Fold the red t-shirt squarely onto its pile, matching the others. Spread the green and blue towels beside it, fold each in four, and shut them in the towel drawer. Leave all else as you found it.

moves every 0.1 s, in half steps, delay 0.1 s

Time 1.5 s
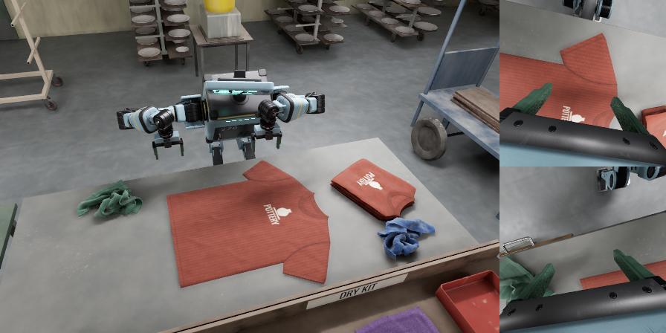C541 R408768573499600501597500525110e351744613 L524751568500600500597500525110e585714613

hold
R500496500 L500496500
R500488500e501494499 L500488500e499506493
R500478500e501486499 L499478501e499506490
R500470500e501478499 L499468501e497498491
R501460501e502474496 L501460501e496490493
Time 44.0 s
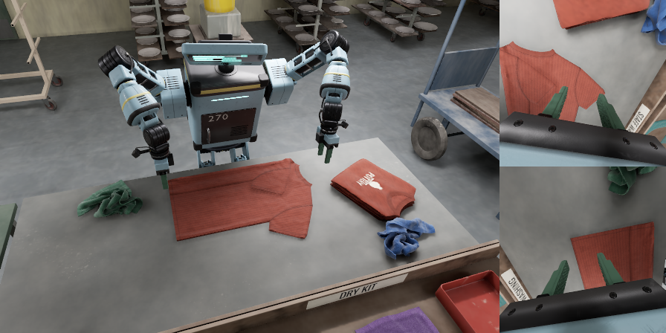C541 R424732489503600491472509596054e383636544 L585731529497599485528486405055e593638605

L509490489478504512500e523512536
L513488488474504513500e526514542
R501500501 L515486486471504513500e528518545
L515482483467506515500e531524548
L518480481464504514500e531528550
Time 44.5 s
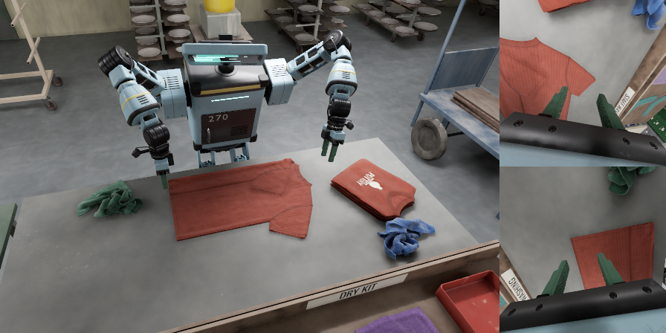C541 R424732489503600491472509596054e383636544 L588727525483590460526465410055e600643616

L523478481460502513500e532534552
L526474481456500509500e534542556
L530472480455498507500e534548556
L533474480453496506500e532556552
L537474481450492503500e530560552
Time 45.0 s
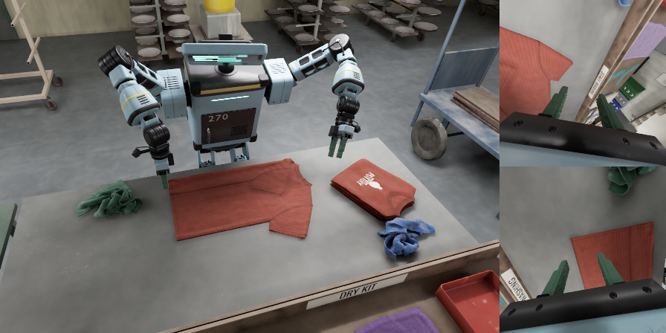C541 R424732489503600491472509596054e383636544 L595721520476568430530437428055e609655631

L540476484452488501500e530568549
L544480486455484499500
L546486487458480496500
L544498491462476495500e522592532
L541504491466472493500e518596522
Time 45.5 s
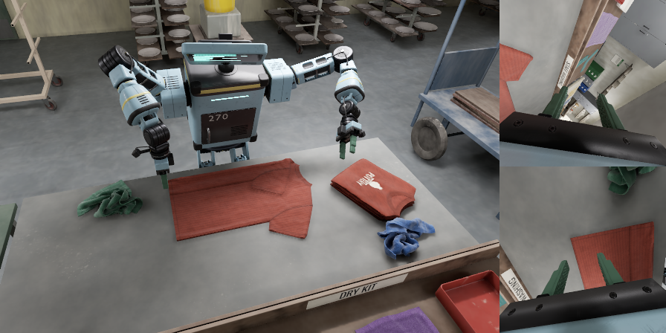C541 R424732489503600491472509596054e383636544 L607716516489532406537413466055e616676642

L537518493472468493500e514600509
L529528492479468492500e510602502
L516536491487470493500e504602493
L505550487497470494500e501602480
L493562484504472499500
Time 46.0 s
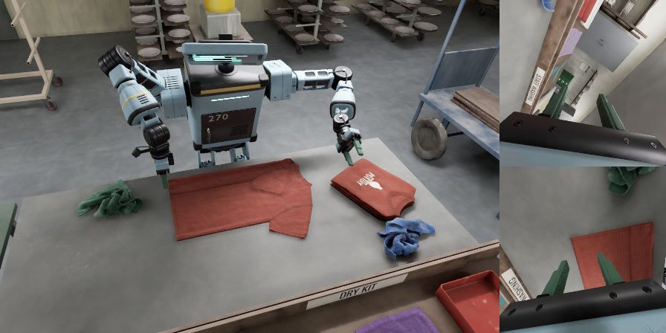C541 R424732489503600491472509596054e383636544 L614724514518514403537407494055e618704641

L485564478511474506500
L487580474518474519500
L490590466522472532500e482580432
L490606460528472542500e478568422
L482614454534474548500e474558411
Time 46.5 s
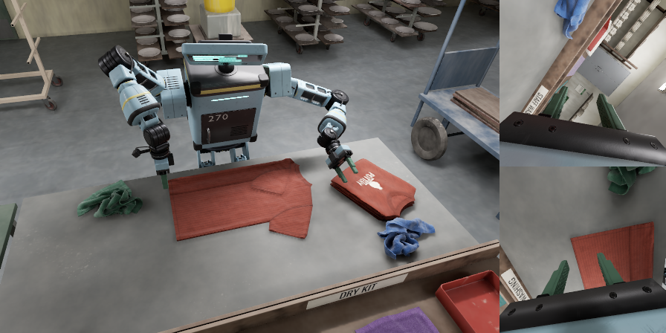C541 R424732489503600491472509596054e383636544 L611746506537534413554416491055e614727625

L467610457537480548500e472544409
L450600459540486545500e470532410
L433584461540492542500e467520407
L416572463541498538500e465512407
L408556469541504532500e463502408
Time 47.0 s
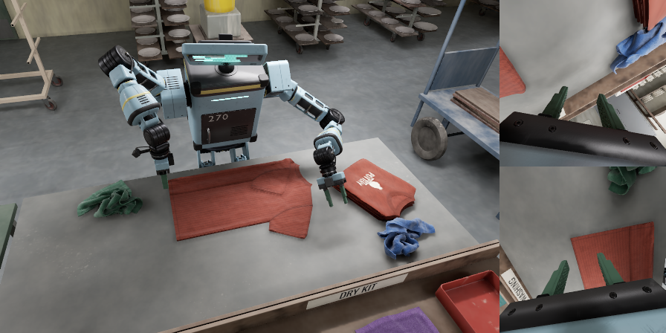C541 R424732489503600491472509596054e383636544 L595775494522578442586456474055e605736600

L402540472542514527500e460490408
L403526476542526518500e459480410
L413514480538536508500e460472417
L428506482531542501500e463466425
L444498481527542497500e465462434
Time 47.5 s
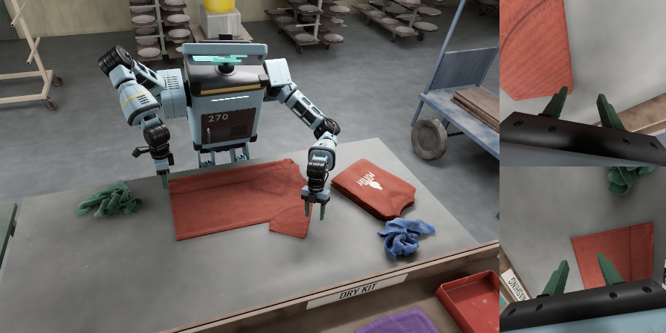C541 R424732489503600491472509596054e383636544 L572781488501595470581481444055e594730576

L457492486523540495500e468462442
L465486489519538496500e470462451
L472480488516536496500e472462458
L479482489514532495500e473464462
L482480490513528496500e474466467
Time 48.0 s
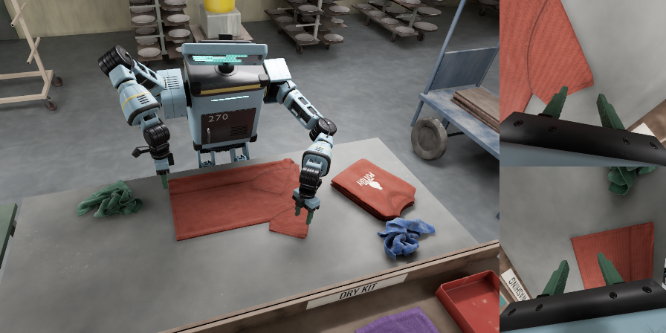C541 R424732489503600491472509596054e383636544 L561778484498599490552493415055e586720563

L485476490510526496500e477466472
L487478493509522497500e479472478
L490480493507518499500e482476481
L495482494506514497500e483478485
L495484494504512499500e486482488
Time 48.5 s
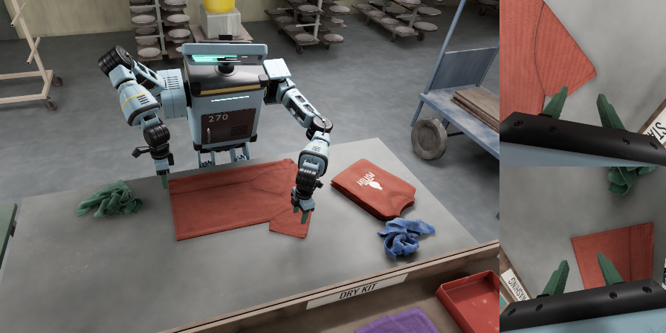C541 R424732489503600491472509596054e383636544 L558772482499600498535498406055e580712557

L496486496503510500500e489484491
L499494499501506499500e495492494
L499494499
L499500501501502499500
L500500500
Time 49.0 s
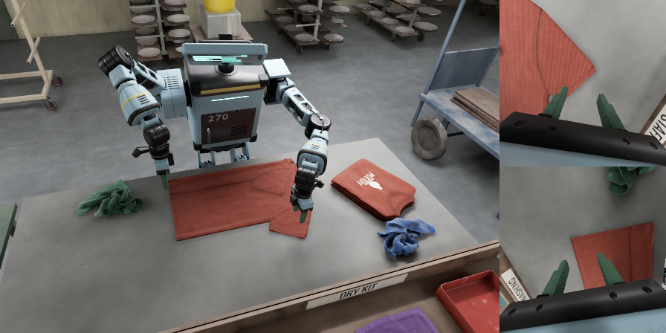C541 R424732489503600491472509596054e383636544 L557770481500600500529500404055e579710555

L500500500500500500500
hold
hold
hold
R500500500502502496500
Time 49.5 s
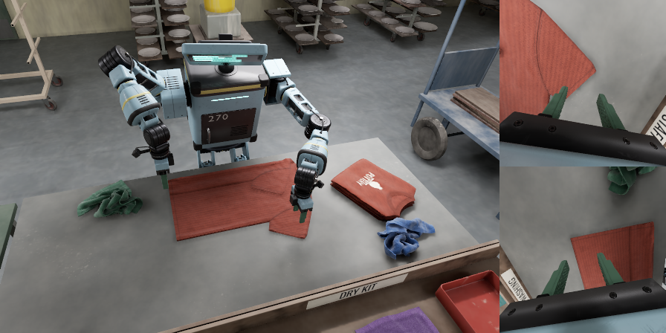C541 R424732489503600491472509596054e383636544 L557770481500600500528500404055e579710555

R503500500502504490500e489502505
R503498500500506486500
R503498500501508483500e477506511
R504498499499510479500e473508512
R506496497499512473500e467510515
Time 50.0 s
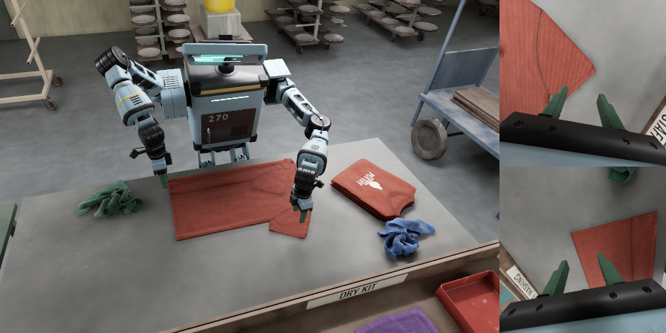C541 R425732489516598491480512597054e377637546 L557770481500600500529500404055e579710555

R506492495498514469500e461512517
R505490490497518465500e456518520
R506486486496522460500e453522523
R505486482494524459500e450528523
R501482477493528457500e447532525
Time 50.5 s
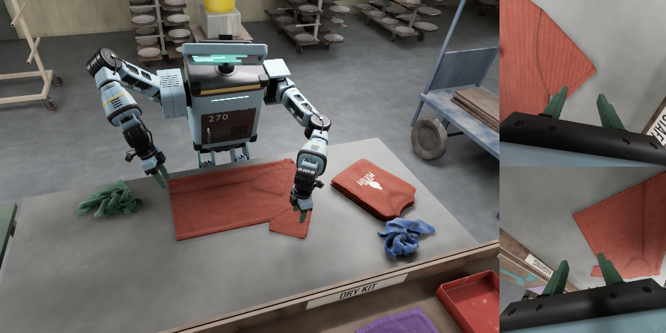C541 R426728485546587482503519598054e365643551 L557770481500600500529500404055e579710555

R495480472493530457500e446538524
R490482466493534455500e446544524
R483484461493538455500e447550525
R474490461494542456500e447558525
R464496459496544457500e448564524
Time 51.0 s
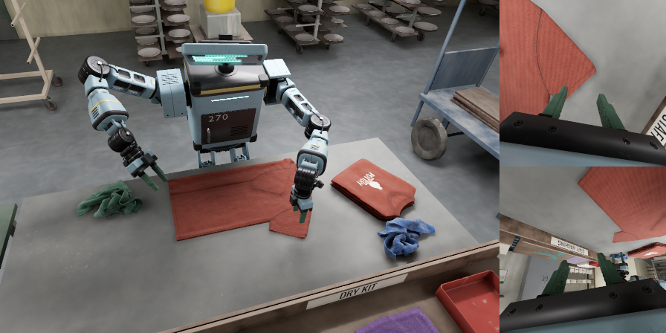C541 R422724476567560457544515589054e351655558 L557770481500600500529500404055e579710555

R460508461500546462500e453568520
R457526463507550463500e457576518
R457542469511550465500e461580517
R461560479516548471500
R468576489523544475500
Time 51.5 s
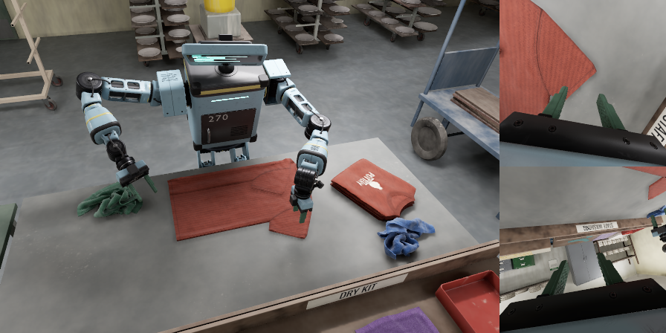C541 R410733467558544431580489559054e340676563 L557769481500600500529500404055e579710555

R482594501529540478500e481596504 L500502500
R497608511534534487500e489604497
R516620520538522497500
R530614524535508508500e512598478
R537608525531494518500e521588470
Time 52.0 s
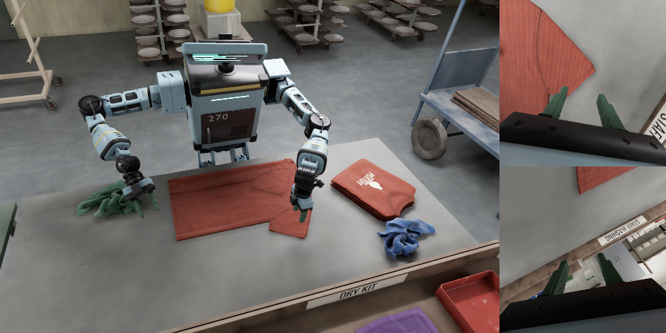C541 R412765471544564437590469531054e338703561 L557770481500600500528500404055e578710555

R542576515520482528500e527568464
R538558508515472533500e529554461
R533542500507466534500e531542460
R528534498505460534500e532532459
R528522495502458534500e534524457
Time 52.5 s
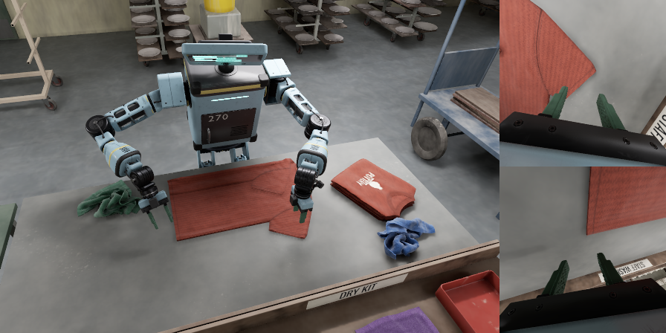C541 R421778473538581455585489552054e346717550 L557770481500600500529500404055e578710555

R528514495503456533500e535518456
R527512497503454533500e535512456
R527504497503452530500e535506456
R527500499505452528500e537502457
R525496504503452527500e538496459
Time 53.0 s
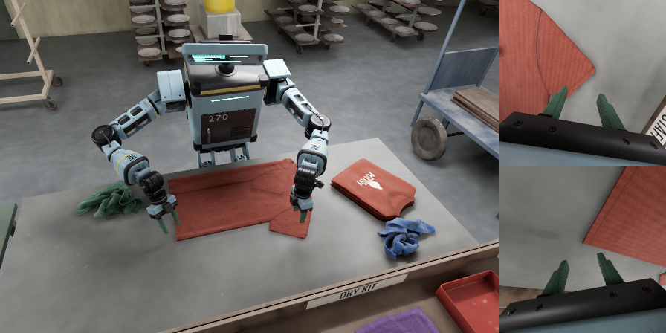C541 R430780472528593475550508586054e356720538 L557769481500600500529500404055e579710555

R523492504505452526500e537492460
R520490503506456524500e535490461
R517486503506458521500e534488466
R514482503505458520500e532484470
R511482503507462519500e531484471
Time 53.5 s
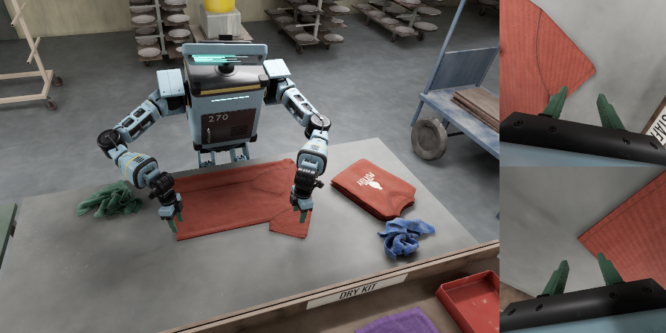C541 R434777473516598488512510599054e365717528 L557769481500600500529500404055e578709555

R510482505508464517500e528484474
R506482503507468516500e523484478
R504482502504472513500e520482481
R504484502505476511500e519484485
R504484502504480510500e517488486
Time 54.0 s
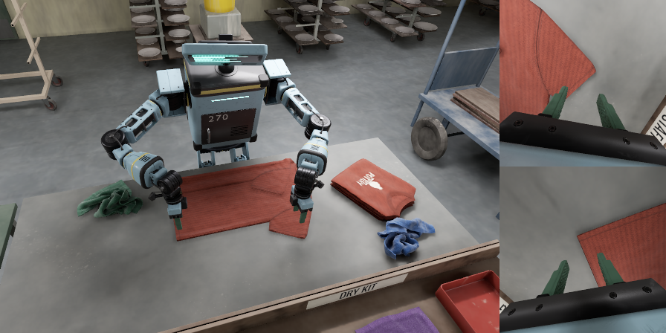C541 R436772474505600497482503598054e372713522 L557770481500600500529500404055e579710555

R501486501504484507500e513488490
R500492503503488506500
R500492500501492504500
R501498501
hold
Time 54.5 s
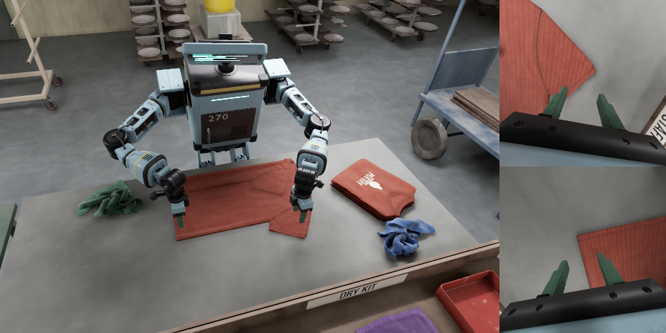C541 R436770474500600500471500596054e374711520 L557770481500600500528500404055e578710555

hold
hold
R499504501 L500504500
R497510503 L500508500500500500497
R496518504 L500518503
R494524505500500500495 L501528504500500500497
